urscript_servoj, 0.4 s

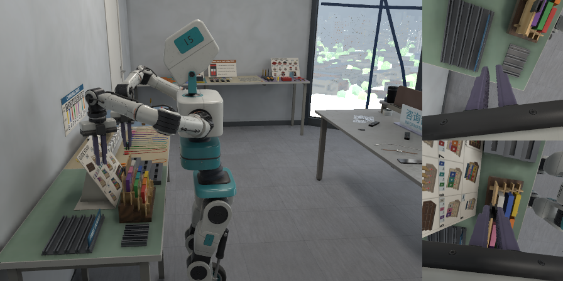R joints 120 7 -101 92 -61 83 -10, 389 29 280, -1 -1 -100, -100 1 1, 13. L joints 127 61 -110 93 108 -101 -35, 451 371 322, 1 -1 -100, -91 -42 -1, 14. Torso joints 393. Base. Camera 157 1817 864, -9 -95 -31, -100 10 0
servoj([2.0869, 0.1252, -1.7674, 1.6080, -1.0560, 1.4524, -0.1659]) # right
rq_move(230) # right
servoj([2.2219, 1.0671, -1.9244, 1.6198, 1.8858, -1.7671, -0.6090]) # left
rq_move(228) # left
set_torso([0.393])
set_base([0.000, 0.000, 0.0000])

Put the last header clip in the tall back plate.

servoj([2.0725, 0.0655, -1.7763, 1.5800, -1.0619, 1.4185, -0.1361]) # right
rq_move(255) # right
servoj([2.2225, 1.0689, -1.9239, 1.6195, 1.8866, -1.7675, -0.6103]) # left
set_base([0.000, 0.000, -0.0003])
